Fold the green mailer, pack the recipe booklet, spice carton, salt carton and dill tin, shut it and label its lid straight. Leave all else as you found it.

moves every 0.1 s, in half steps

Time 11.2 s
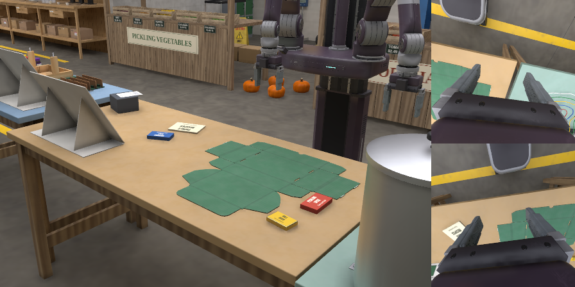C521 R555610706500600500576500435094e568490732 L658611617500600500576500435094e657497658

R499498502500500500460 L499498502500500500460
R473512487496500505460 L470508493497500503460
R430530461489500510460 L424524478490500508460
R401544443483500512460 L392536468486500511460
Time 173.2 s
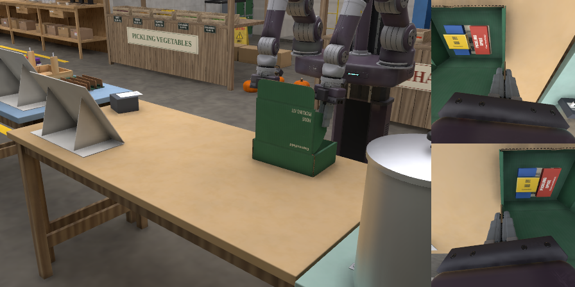C521 R543618648492599487586500449006e567502686 L589618607488599490563500422006e626504637

R502500501500500500520 L501498503500500500520
hold
hold
hold
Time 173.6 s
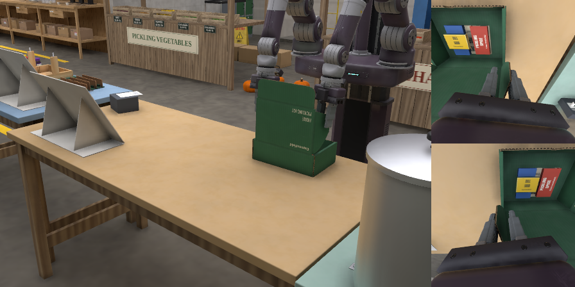C521 R543619648492599487586500449027e567502686 L589618607488599490563500422027e626504637

R497492505500490500500 L505492498500512500500
R491484509500472500500 L510482492500530500500
R487462514498458499500 L517460486500544500500
R485436519497454503500 L525432485497548503500
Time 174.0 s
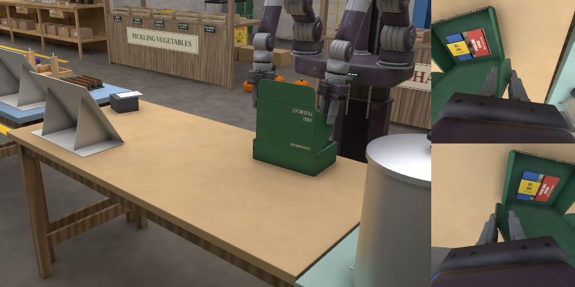C521 R540613650495599485595500469026e566500689 L592613605486599493542500409026e629501637

R492420512497472503500 L525434483500530509500
R504412495497502501500 L524462480515494516500
R516410474499530497500 L520490472527468519500
R522412462500546496500 L519506469533458520500
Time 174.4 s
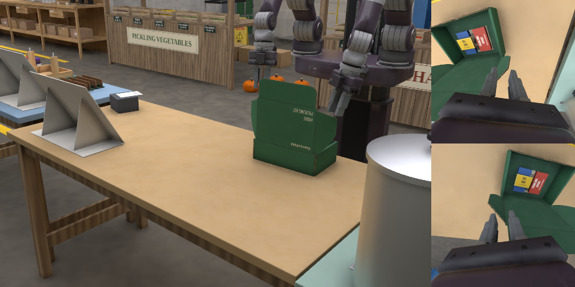C521 R542595648494598483593499463026e572490698 L596606600474596503548516414026e638497634

R524416454500552496500 L517512468535456519500
R524420452498554495500 L515510472539456516500
R521434439498542495500 L503520470534464513500
R512458422497520497500 L479538464521478507500
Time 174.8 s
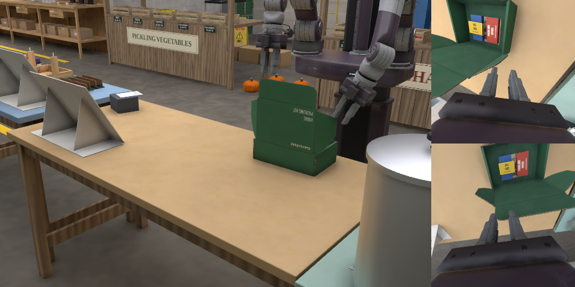C521 R546579635492598484576496435026e579487698 L598610593461590518566542438026e642504623

R504480429 L472540470510488502500
R500494462 L483522484
R501496494498500499500 L496502498499500502500
hold
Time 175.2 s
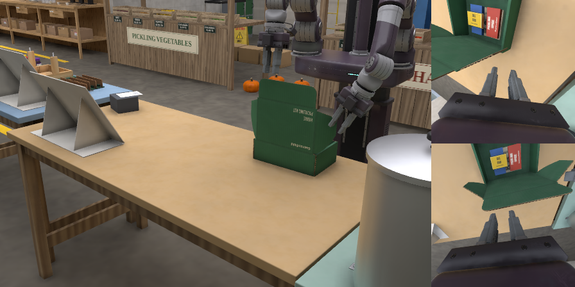C521 R546578628492598484576495435026e578490693 L595614589459589520568544441026e640511618

hold
hold
hold
hold
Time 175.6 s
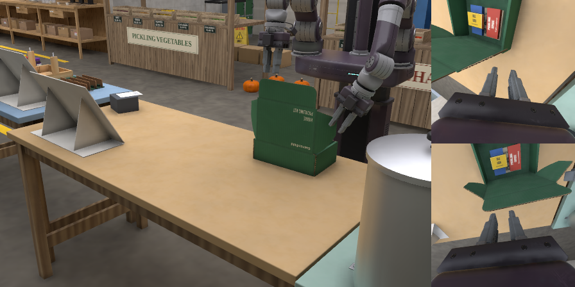C521 R546578628492598484576495435026e578491693 L595614589459589520568544441026e640511618

L498498504
hold
R501498503
hold
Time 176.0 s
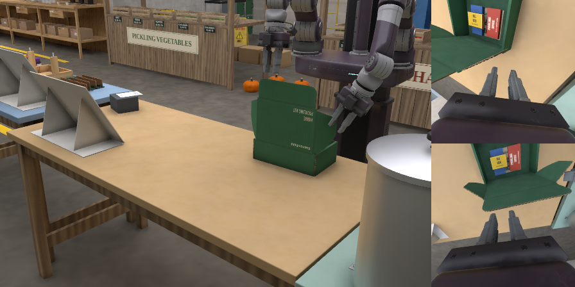C521 R546578628492598484576495435026e578490693 L595614589459589519568544441026e640511618

R499500502500500500474 L501498503500500500474
hold
R501498503
hold
hold
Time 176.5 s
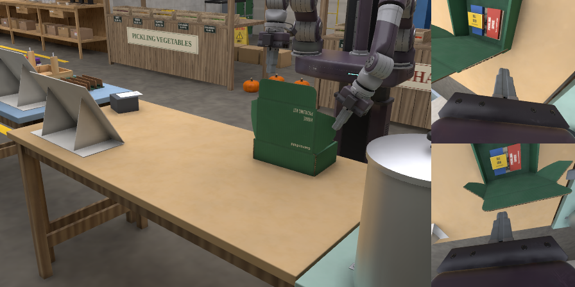C521 R546578628492598484576495435000e578491693 L595614589459589520568544441000e640511618

R502506505503500499500
R506514507505498498500
R506518507506496496500
R506518507506496496500
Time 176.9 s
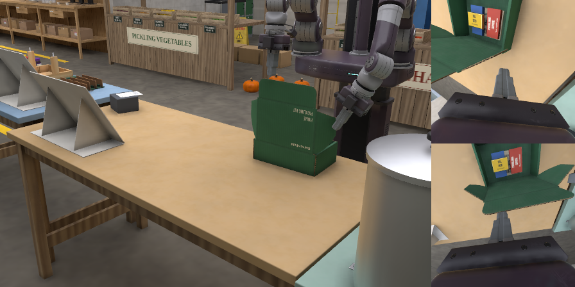C521 R547581628494599487576496436000e578492692 L595614589459589520568544441000e640511618

R504516506
R502512505502500501500
R500510504
R501510503
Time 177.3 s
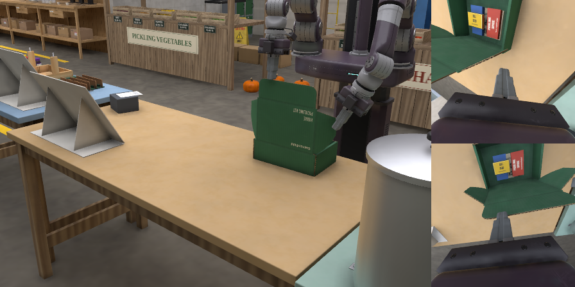C521 R547584629494599489577497436000e577493690 L595614589459589520568544441000e640511618

R501508503
hold
hold
hold
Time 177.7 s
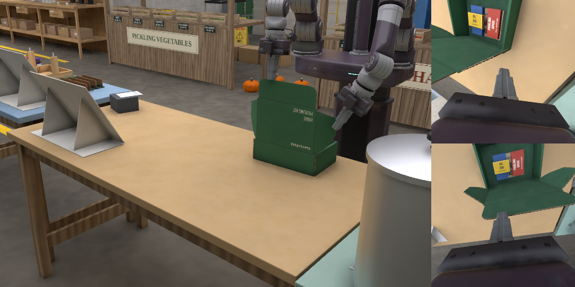C521 R547584629494599488577497436000e577493690 L595614589459589520568544441000e640511618

R515510520
R529516538
R535526545
R532536541501500498500
